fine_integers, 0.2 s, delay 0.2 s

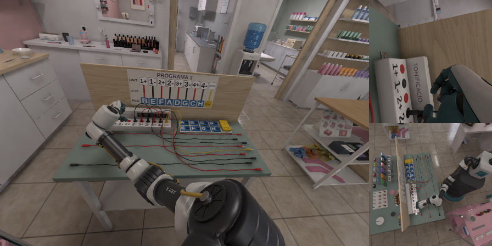R 630 -507 109, -2 -69 -73, 92 -30 26, 10, tips 17 29 106, 18 65 108, 7 43 73, -10 40 64, -22 39 57. Base. Head -62 34. Camera 96 -82 574, 31 -73 -61, -88 -46 11
63020,-50736,10934,20611,13504,-5572,1029,1741,2909,10642,1786,6530,10805,660,4345,7343,-966,3953,6401,-2171,3912,5711,0,0,0,-10899,5930

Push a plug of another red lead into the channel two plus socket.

65644,-47973,9172,24986,10399,-2122,1050,1769,2856,10641,1738,6581,10765,661,4366,7379,-959,3963,6624,-2074,3911,5937,-1,1,-1,-10894,5932
